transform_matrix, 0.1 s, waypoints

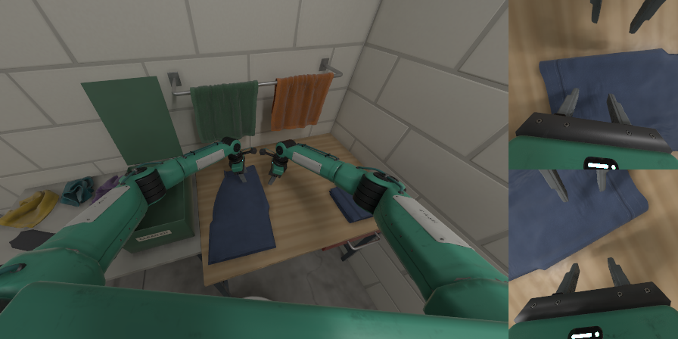R 721 -38 874, 0 26 -97, 100 -2 -1, 55. L 729 100 872, 2 -26 -97, -100 -4 -1, 55. Base. Camera 138 6 1555, 68 5 -73, 7 -100 0
right matrix: 0.023 1.000 0.001 0.721 0.965 -0.023 0.259 -0.038 0.259 -0.006 -0.966 0.874; gripper: 0.055
left matrix: 0.039 -0.999 0.017 0.729 -0.966 -0.042 -0.256 0.100 0.257 -0.007 -0.966 0.872; gripper: 0.055
base: 0.000 0.000 0.000

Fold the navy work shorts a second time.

right matrix: -0.003 1.000 0.001 0.730 0.966 0.003 0.259 -0.042 0.259 0.001 -0.966 0.874
left matrix: 0.004 -1.000 0.002 0.728 -0.968 -0.004 -0.250 0.097 0.250 -0.001 -0.968 0.872
